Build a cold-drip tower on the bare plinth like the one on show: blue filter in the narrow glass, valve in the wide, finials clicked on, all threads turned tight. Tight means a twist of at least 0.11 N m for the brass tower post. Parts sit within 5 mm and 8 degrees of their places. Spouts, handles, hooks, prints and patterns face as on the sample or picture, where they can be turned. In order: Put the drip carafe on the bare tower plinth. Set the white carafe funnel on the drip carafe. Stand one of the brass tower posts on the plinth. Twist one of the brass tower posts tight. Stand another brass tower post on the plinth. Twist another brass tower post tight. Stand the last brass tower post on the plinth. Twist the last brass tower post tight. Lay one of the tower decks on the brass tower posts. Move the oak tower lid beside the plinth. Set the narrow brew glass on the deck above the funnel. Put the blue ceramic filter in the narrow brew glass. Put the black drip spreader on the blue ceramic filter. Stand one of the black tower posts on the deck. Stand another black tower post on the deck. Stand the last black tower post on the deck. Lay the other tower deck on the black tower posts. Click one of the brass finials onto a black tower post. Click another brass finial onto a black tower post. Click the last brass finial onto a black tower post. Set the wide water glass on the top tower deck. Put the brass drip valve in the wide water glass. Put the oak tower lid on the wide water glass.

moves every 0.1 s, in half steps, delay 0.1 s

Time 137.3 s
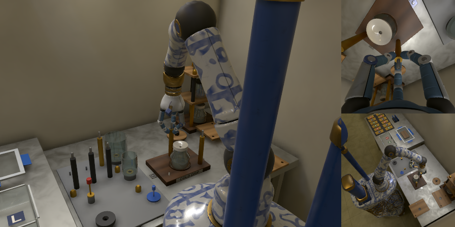C525 R504634492500600500438500578012t500486646i514507646m488507646e512525424

R498500499500608500500
R500500500500610500500
R499500502502610501500e464516489
R500500500502610501500
R500500500500610500500
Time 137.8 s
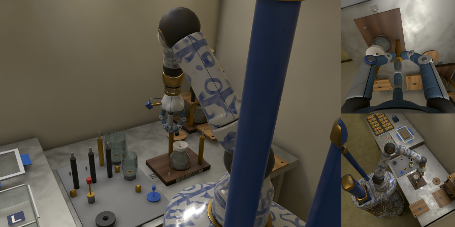C525 R504634491501600500536499593012t500486646i513507646m488506646e503529421

R500500500500608500500
R500500500500608500500e463524491
R500500500500610500500
R502500501500610500500
R502500501500608500500
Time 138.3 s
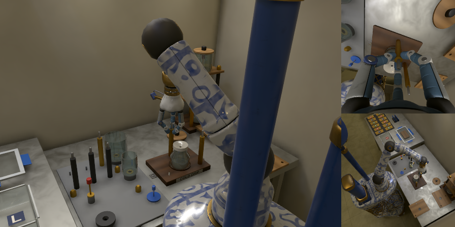C525 R504633492501600499599499517012t500486646i513507646m488506646e494535420

R503500499500608500500e464530493
R501502498500606500500
R501502498500586500500
R503500499500562500500
R503500499498534499500
